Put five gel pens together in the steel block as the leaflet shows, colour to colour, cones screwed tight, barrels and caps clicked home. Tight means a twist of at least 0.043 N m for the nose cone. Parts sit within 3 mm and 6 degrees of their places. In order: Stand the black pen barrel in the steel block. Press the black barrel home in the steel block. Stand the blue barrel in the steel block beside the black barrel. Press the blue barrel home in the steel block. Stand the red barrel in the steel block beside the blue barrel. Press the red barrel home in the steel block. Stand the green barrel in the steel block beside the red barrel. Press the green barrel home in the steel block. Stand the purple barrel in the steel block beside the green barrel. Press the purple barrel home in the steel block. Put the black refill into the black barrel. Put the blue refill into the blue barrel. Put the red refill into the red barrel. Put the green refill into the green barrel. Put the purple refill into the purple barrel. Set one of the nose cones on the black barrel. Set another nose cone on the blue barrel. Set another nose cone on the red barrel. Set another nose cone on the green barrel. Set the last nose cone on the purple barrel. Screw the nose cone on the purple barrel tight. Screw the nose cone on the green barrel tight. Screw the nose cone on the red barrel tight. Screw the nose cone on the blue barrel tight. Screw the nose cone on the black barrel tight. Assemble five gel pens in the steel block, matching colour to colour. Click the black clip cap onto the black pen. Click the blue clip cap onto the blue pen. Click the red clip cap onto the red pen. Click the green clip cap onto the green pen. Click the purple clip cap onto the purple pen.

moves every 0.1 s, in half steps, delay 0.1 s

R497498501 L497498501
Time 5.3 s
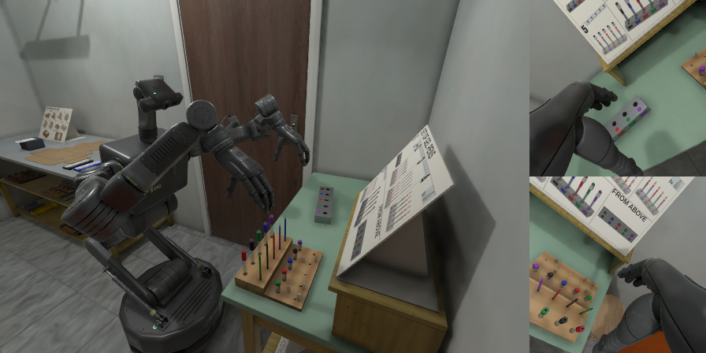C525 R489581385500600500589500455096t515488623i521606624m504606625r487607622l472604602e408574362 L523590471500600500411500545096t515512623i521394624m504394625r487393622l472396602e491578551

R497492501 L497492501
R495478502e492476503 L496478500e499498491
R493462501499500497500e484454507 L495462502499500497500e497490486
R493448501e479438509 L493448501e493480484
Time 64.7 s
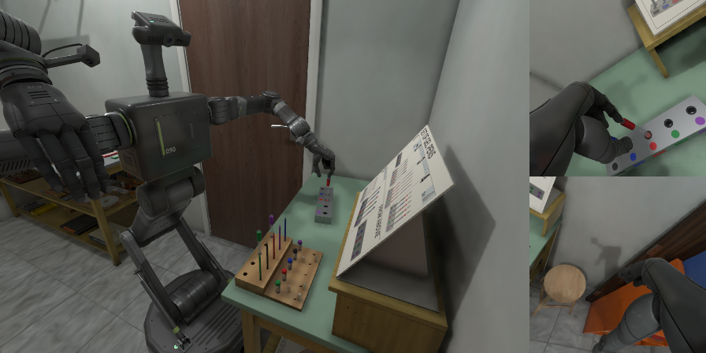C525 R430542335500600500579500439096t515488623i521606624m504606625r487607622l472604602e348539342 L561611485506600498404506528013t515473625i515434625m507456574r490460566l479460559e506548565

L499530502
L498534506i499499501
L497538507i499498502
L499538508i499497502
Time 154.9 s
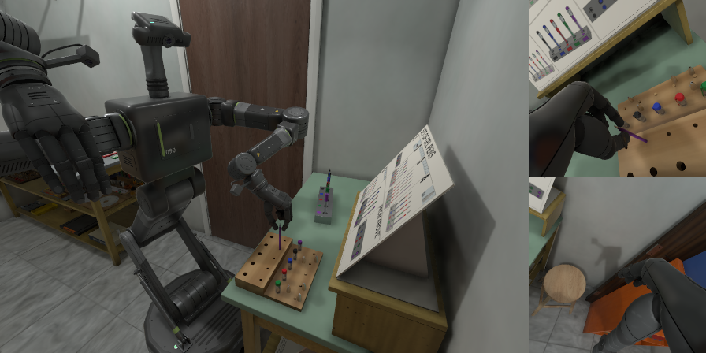C525 R431542335500600500579500439096t515488623i521606624m504606625r487607622l472604602e349540342 L510620408508600498404508528001t515465624i516442625m506456574r491460566l479461560e528555477

Lt500497500i500504500
Lt500496500i500505500
Lt500497499i500503499l500500499
Lt500493497i501508496m500500498r499499498l500500498
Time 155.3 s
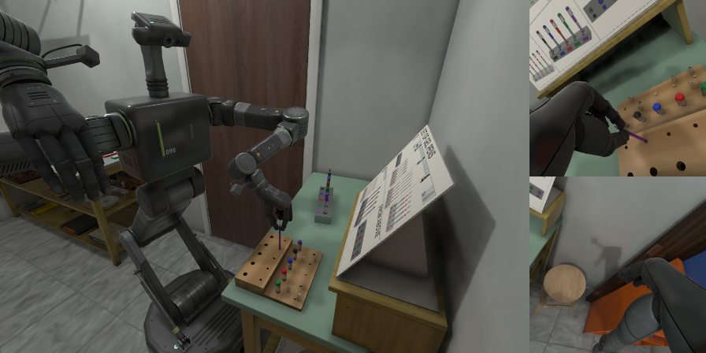C525 R431542335500600500579500439096t515488623i521606624m504606625r487607622l472604602e349540342 L510620408508600498404508528000t515462625i516445626m506456574r491460566l479461560e528555477

L499496502t501490496i502511495m500500497r500500497l500500497
L499484502m500500497r500500497l501500497
L499470502t502488496i502511496m500500497r500500497
L501454503t502492498i501507498m500500497r500500497l501499497
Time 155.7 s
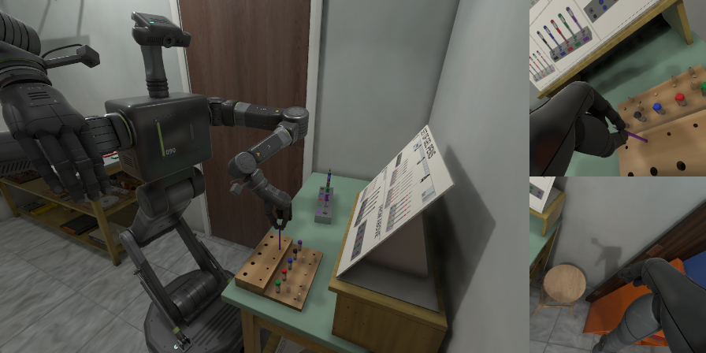C525 R431542335500600500579500439096t515488623i521606624m504606625r487607622l472604602e349540342 L509618408508600498404508528000t514462624i516447625m506456571r490460563l479461557e528554477

L501440503t502495499i501504499m500500497r500500497
L504424506i501505498m500500497r500499498l500499498e503456508
L510416513e507448520
L524406527r499498499e510446539
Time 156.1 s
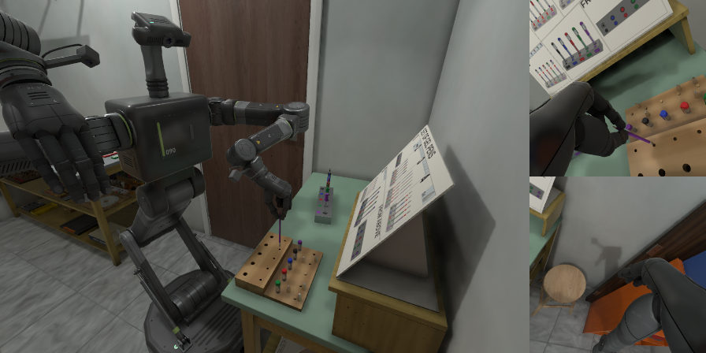C525 R431542335500600500579500439096t515488623i521606624m504606625r487607622l472604602e348539342 L510608408508600498404508528000t515462624i517446626m506456568r491460560l479460554e529549478

L537402541e513446559
L553408556e515452584
L562418566e512458598
L569434574
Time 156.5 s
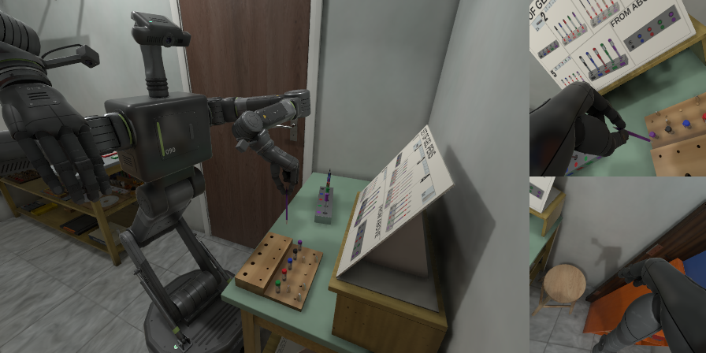C525 R431542335500600501579500439096t515488623i521606624m504606625r487607622l472604602e348539342 L516589415508600498404509528000t515462624i517446625m506456567r490458559l479460554e531538490

L574446578
L578458584
L580466585t502494498
L581476587
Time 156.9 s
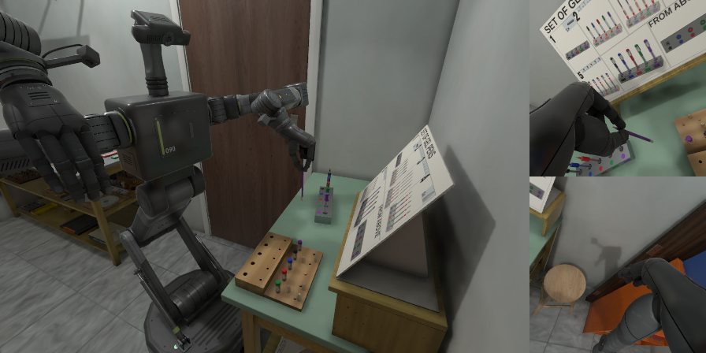C525 R431542335500600500579500439096t515488623i521606624m504606625r487607622l472604602e348539342 L533577432508600498404508528000t515462624i517446625m506456567r490458559l479460554e531535518

L581486587e473512608
L583496588t502493498i501507498l500499500e468516604
L580506585t501492498i501508497m500499498r500499499l500499499e466518590
L568524571t501491498i501510497r500499498l500499498
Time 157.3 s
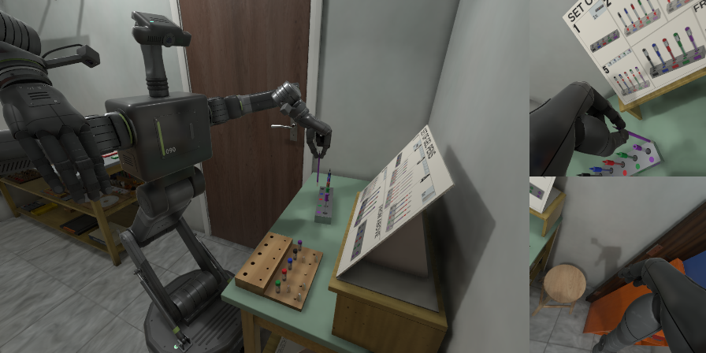C525 R431542335500600500579500439096t515488623i521606624m504606625r487607622l472604602e348539342 L547575448508600498404508528000t515461624i517446626m506456567r490458559l479460554e526537534

L553540556t501490497i501511496m500499497
L528546531t502489496i502512496r500499498
L513538512t502493497i501508497
L500522500t502496498i501505498r499500500
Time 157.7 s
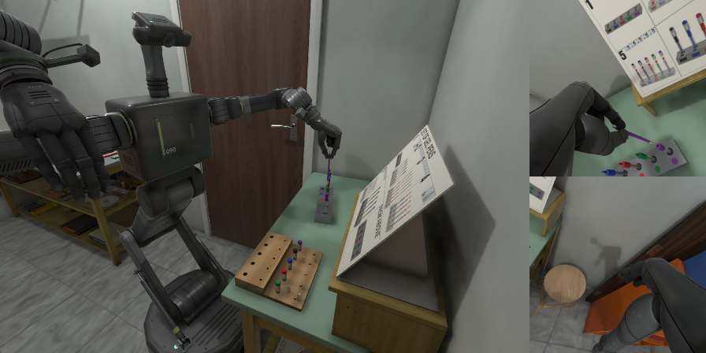C525 R431542335500600500579500439096t515488623i521606624m504606625r487607622l472604602e348539342 L558582459508600498404508528000t515461624i516447626m506455564r490457557l478459552e521542546

Lm500501502r500501501l500500501
Lr500501502
L500500500t501494499m500501502l501501502
hold
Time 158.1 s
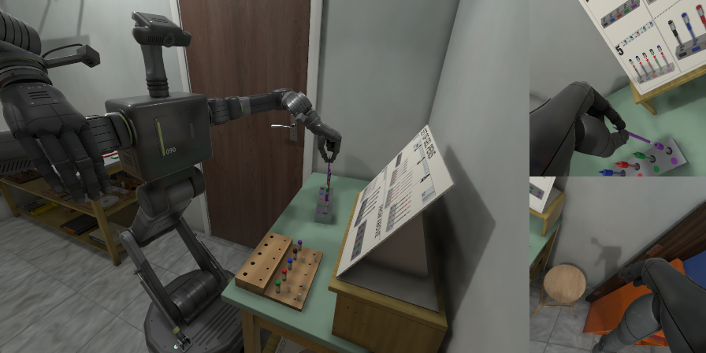C525 R431542335500600500579500439096t515488623i521606624m504606625r487607622l472604602e348539342 L558585459508600498404508528000t515462624i517446625m506456565r490458558l478459553e521543546

hold
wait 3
L500498500
L501498498
hold
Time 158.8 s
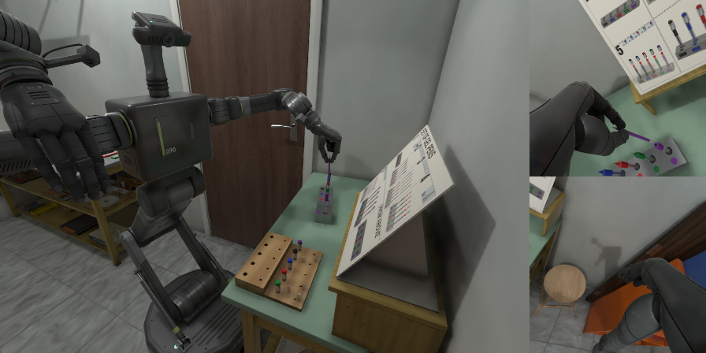C525 R431542335500600500579500439096t515488623i521606624m504606625r487607622l472604602e348539342 L558585459508600498404508528000t515462624i517446625m506456566r490458559l479460554e521543546

hold
hold
L498504504
L497508507
L497510507
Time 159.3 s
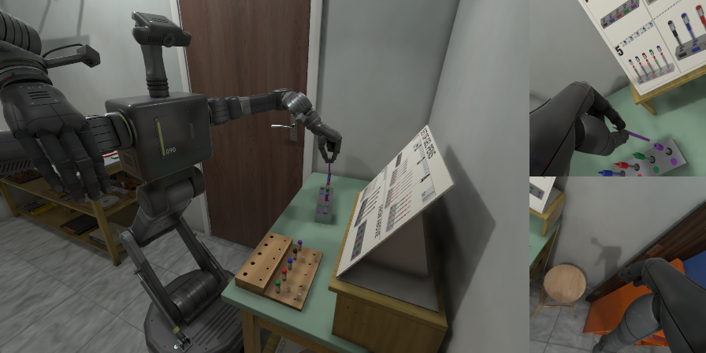C525 R431542335500600500579500439096t515488623i521606624m504606625r487607622l472604602e348539342 L558585459508600498404508528000t515462624i517446625m506456566r490458559l479460554e521543546

L498510504
L500512500
L500514500
L500514500
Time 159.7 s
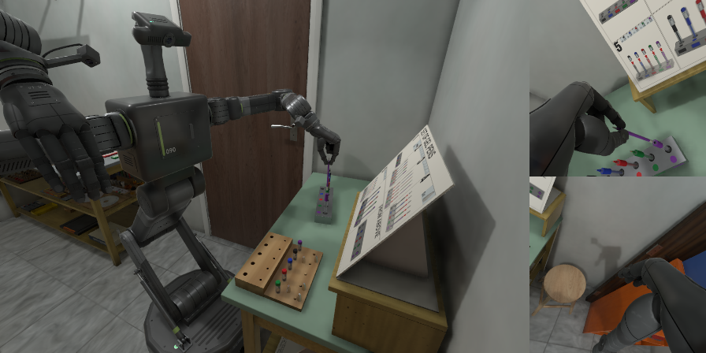C525 R431542335500600500579500439096t515488623i521606624m504606625r487607622l472604602e348539342 L557588460508600498404508528000t515462624i517446625m506456566r490458559l479460554e521544547

L500514500
L500510500
hold
hold
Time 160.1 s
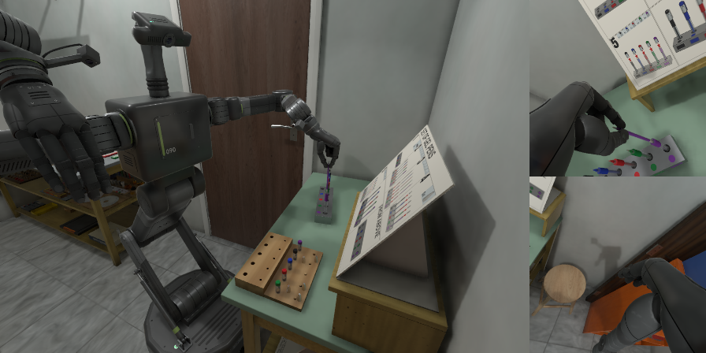C525 R431542335500600500579500439096t515488623i521606624m504606625r487607622l472604602e348539342 L557590460508600498404508528000t515462624i517446625m506456566r490458559l479460554e521544547

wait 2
L502518494504500502500
L504542491507500503500
L504568491507500503500
L504580495
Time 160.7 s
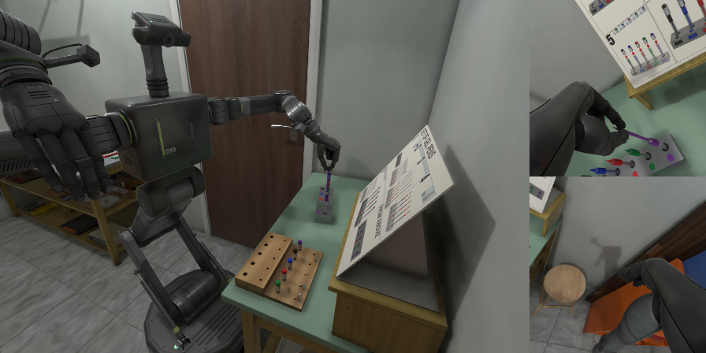C525 R430542335500600500579500439096t515488623i521606624m504606625r487607622l472604602e348539342 L558594459507600500404507528000t515462624i517446625m506456566r490458559l479460554e522545545

L502582501e505520489
L499574502e504516491
L499558502e503512493
L500540500
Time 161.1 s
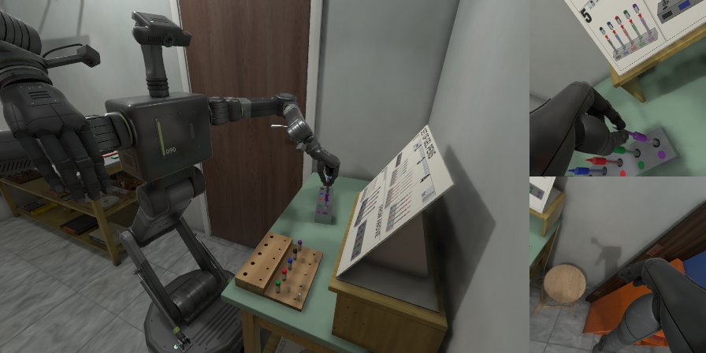C525 R431542335500600500579500439096t515488623i521606624m504606625r487607622l472604602e348539342 L558611458506600502404506528000t515461624i517446625m506456566r490458559l479460554e524549542

L500520500
hold
hold
hold
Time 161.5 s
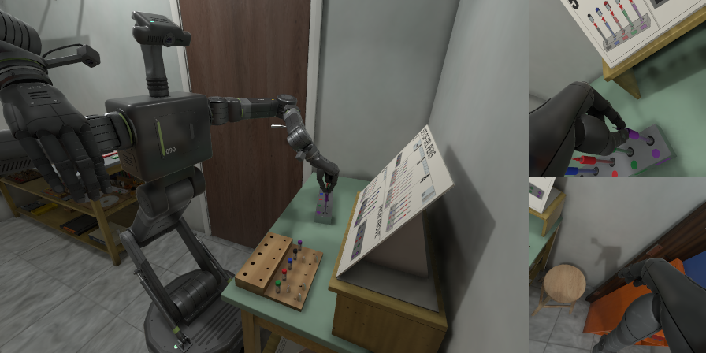C525 R431542335500600500579500439096t515488623i521606624m504606625r487607622l472604602e348539342 L558615458507600502404506528000t515461624i517446625m506456566r490458559l479460554e524550542

Lt501497499i500502499
Lt500501500i500501500
Li500499500
Lt500502500i500499500
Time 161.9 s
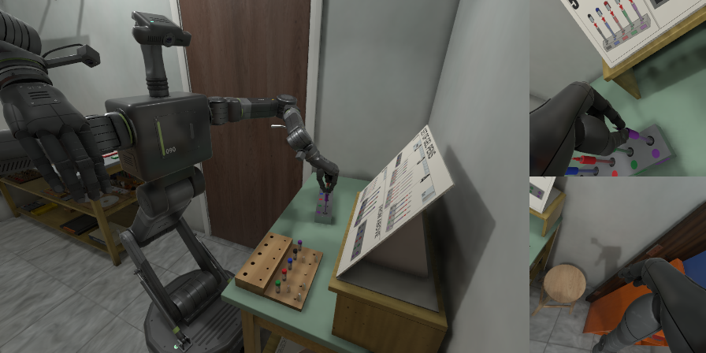C525 R431542335500600500579500439096t515488623i521606624m504606625r487607622l472604602e348539342 L558615458507600502404506528000t515463624i516445626m506456566r490458559l479460554e524550542

Lt500502500i500498500
Lt500503500i499497500
Lt500508500i499491500m500500502r500500502l500500502
Lt500506500m500502504r500500503l500500503
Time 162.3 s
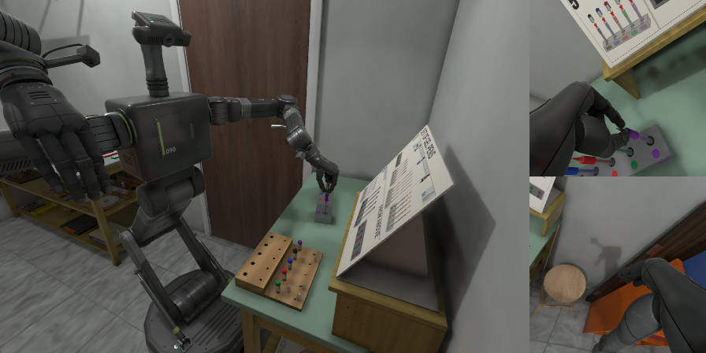C525 R431542335500600500579500439096t515488623i521606624m504606625r487607622l472604602e348539342 L558615458507600502404506528000t515465624i516444626m506456566r490458559l479460554e524550542

Lm500502504r500499504
Lm500501504r500500502
Lt500501500r500500502l500500502
Lm500500502
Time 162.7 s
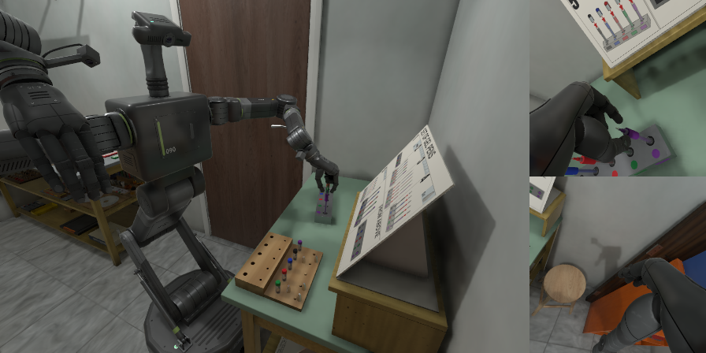C525 R431542335500600500579500439096t515488623i521606624m504606625r487607622l472604602e348539342 L558615458507600502404506528009t515470624i515436626m506458571r490458563l478460557e524550542

L500494500m500499502r500500502
L500482500r500501501l500501501
L500468500r500501501
L500454500m500499501r500501501
L499452502l501500501
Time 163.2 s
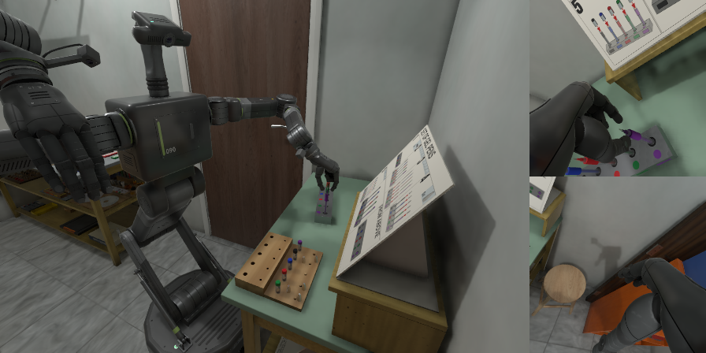C525 R431542335500600500579500439096t515488623i521606624m504606625r487607622l472604602e348539342 L558612458507600501404506528010t515471624i515435626m506457573r490459565l478461559e523549542

L500458500r500501501l501500501
L499474502
hold
hold
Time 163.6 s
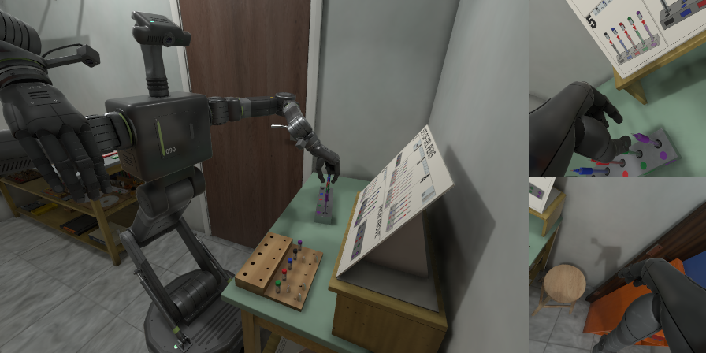C525 R431542335500600500579500439096t515488623i521606624m504606625r487607622l472604602e348539342 L558604458507600502404506528010t515471624i515435626m506456574r490460566l479461560e523548543

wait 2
Lt500504501i500494501m500500504
Lt500517502i500481502m499495523
Lt500530501i502470501m498472544
Lt501533498i506470498m499446544
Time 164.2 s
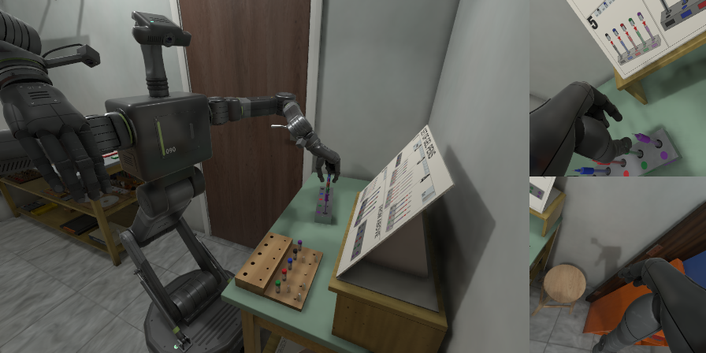C525 R431542335500600500579500439096t515488623i521606624m504606625r487607622l472604602e348539342 L558604458507600502404506528019t515477626i515428627m507457582r490460566l479461560e523547543

Lt500525496i506478496m499447525
Li506489497m503465506
Lm502485500
hold
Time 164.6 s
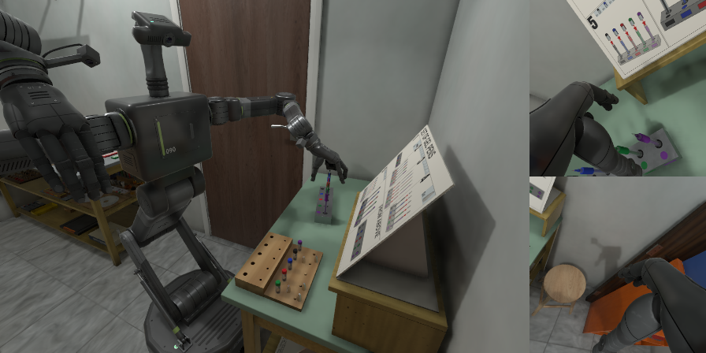C525 R431542335500600500579500439096t515488623i521606624m504606625r487607622l472604602e348539342 L558604458507600502404506528096t515511623i522397625m505398625r490460566l479461560e523547543

hold
Lm500499500
L496498488499500502500t500489502i500505501m500505500
L487496462499498502500t500483502i500511501m500511500
L477500434499496502500t500484501i500510500m500512500e530498432
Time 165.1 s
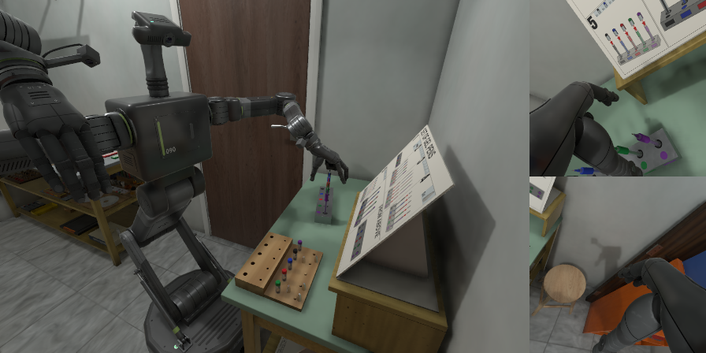C525 R431542335500600500579500439096t515488623i521606624m504606625r487607622l472604602e348539342 L558604458506600501404506528096t515510623i523398625m506395625r490460566l479461560e523547543

L470512414t500488500i500506499m500512500e535500409
L468524405500494500500t500489500i500507499m500512500e535504400
L466530404499494502500t500486500i500510500m500512500
L465532406497494501500t500486500i500510500m500512500
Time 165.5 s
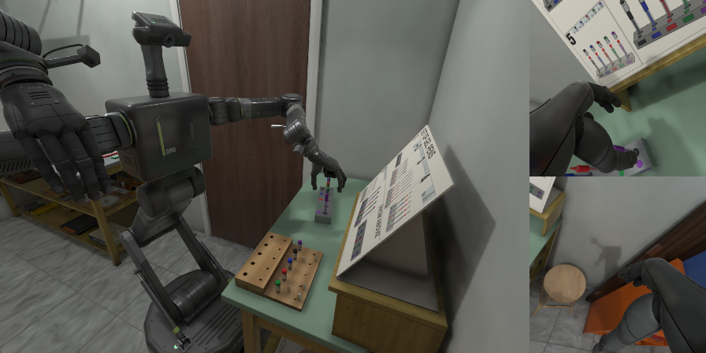C525 R431542335500600500579500439096t515488623i521606624m504606625r487607622l472604602e348539342 L552607440505600501403505524061t515489624i523412626m506413625r490460566l479461560e531548522

L466534408497494501500t500490500i501511500m500512500
L468536409497494501500t500491500i500511500m500512500
L468538409497494501500t500491500i500512500m500512500e497522395
L466540408t500492500i500513500m500511500e491522395
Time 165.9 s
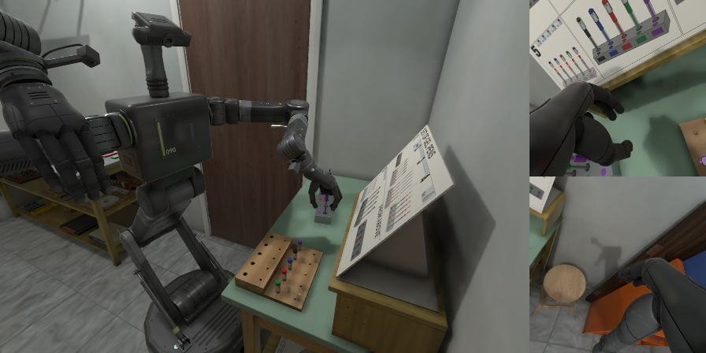C525 R431542335500600500579500439096t515488623i521606624m504606625r487607622l472604602e348539342 L546613423504600500402504521036t515477625i524424626m506427626r490460566l479461560e533553506

L467542411498496499500t500497500i500506500m500506500e484526401
L468546420499494502500t500498500i500506500m500504500e479534409
L474546431t501495499i500504499m500503499l500500499e476530421
L482546454497496501500t500499500m500501500l500501500
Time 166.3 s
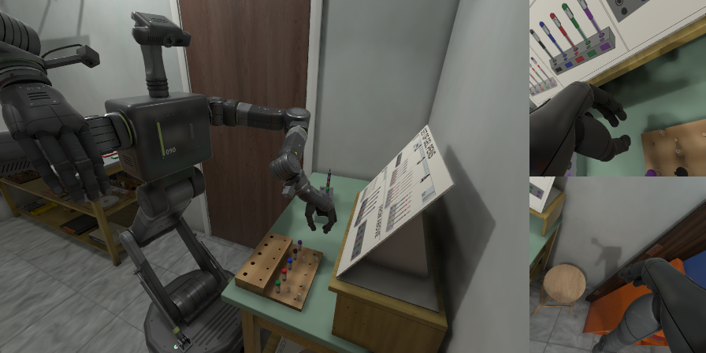C525 R431542335500600500579500439096t515488623i521606624m504606625r487607622l472604602e348539342 L539623403503600500401503517018t515470625i524436626m506437626r490460566l479461560e529559482

L491542479498498499500i500501500
L497530497
L501514503
Ll500499500
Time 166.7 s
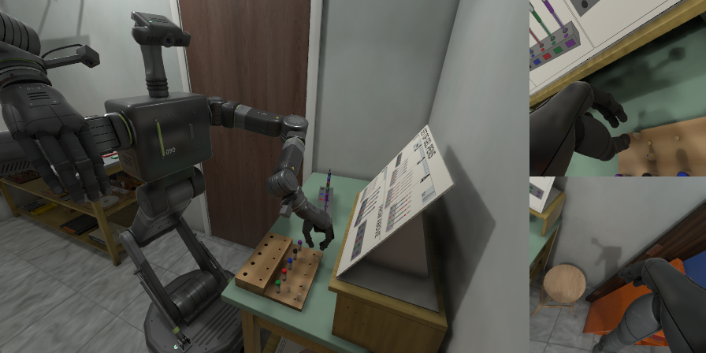C525 R431542335500600500579500439096t515488623i521606624m504606625r487607622l472604602e348539342 L537631399503600500401503516015t515468625i524438626m506438626r490460566l479462560e527563478

hold
hold
hold
hold
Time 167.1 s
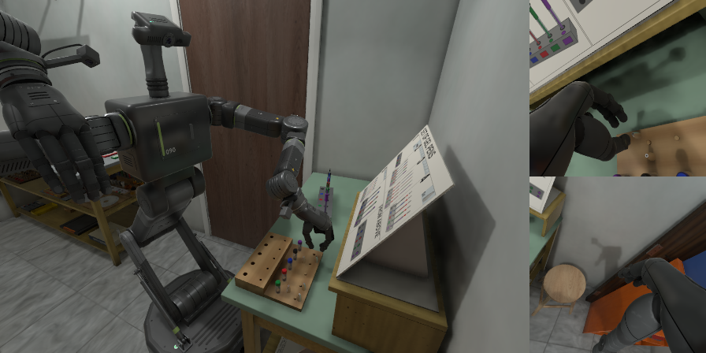C525 R431542335500600500579500439096t515488623i521606624m504606625r487607622l472604602e348539342 L537631399503600500401503516016t515469625i524438626m506438626r490460566l478461560e527563478

hold
hold
L500498504
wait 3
L500516504
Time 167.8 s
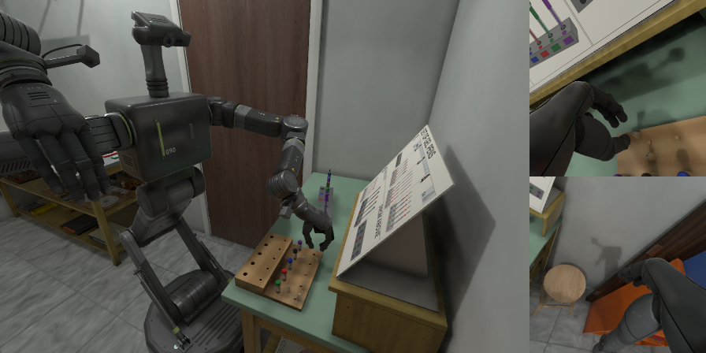C525 R431542335500600500579500439096t515488623i521606624m504606625r487607622l472604602e348539342 L537631399503600500401503516016t515469625i524438626m506438626r490460566l478461560e527563479

L500536504
L498552504
L499552502
L499542502
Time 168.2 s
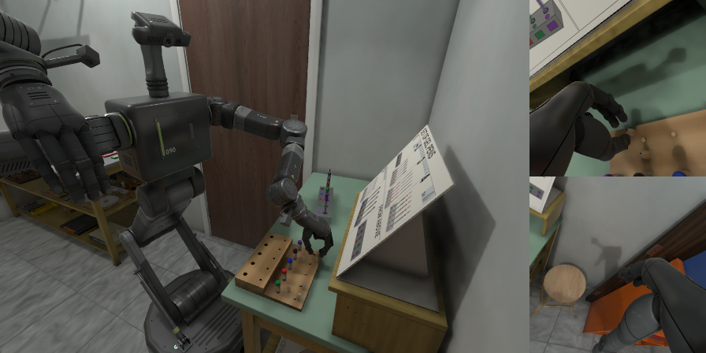C525 R431542335500600500579500439096t515488623i521606624m504606625r487607622l472604602e348539342 L537639399503600500401503516016t515469625i524438626m506438626r490460566l478461560e526567478

L501530503e495510496
L501514503
hold
hold
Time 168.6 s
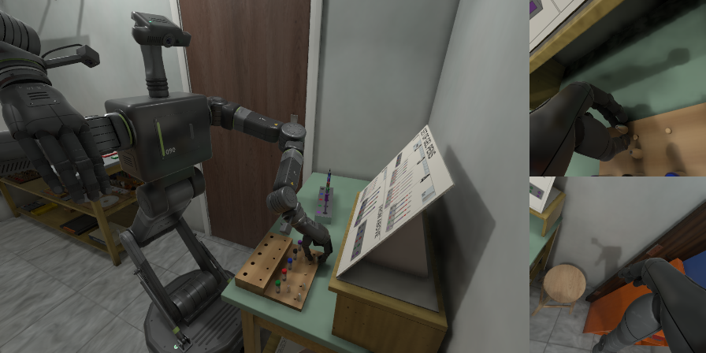C525 R430542335500600500579500439096t515488623i521606624m504606625r487607622l472604602e348539342 L537644399503600500401503516016t514469625i524438626m506438626r490460566l478461560e525570477

hold
Lt501494500i500506500m500506500
hold
Lt501494500i500506500m500506500
Lt500493500i500507500m500506500
Lm500506499
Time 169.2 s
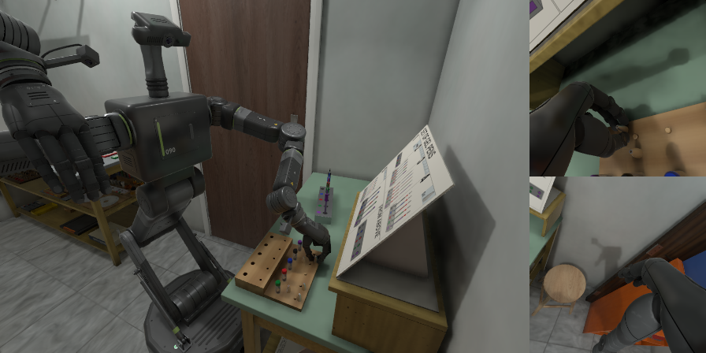C525 R430542335500600500579500439096t515488623i521606624m504606625r487607622l472604602e348539342 L537644399503600499401503516006t515465625i524444626m506444626r490460566l478461560e525570477

Lt501495498i499502498m500502498
Lt501494497i499502498r500500498l501500498
Lm500500499r500500497
Lr500500497l501500497
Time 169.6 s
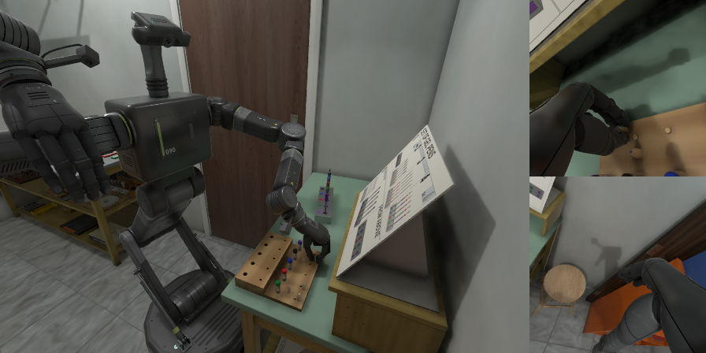C525 R430542335500600500579500439096t515488623i521606624m504606625r487607622l472604602e348539342 L537644399503600499401503516003t515464625i524445626m506446625r490460565l479461559e525570477

Lr500500497
L501494503
L501480503r500499498l500499498
L500464517500494500500
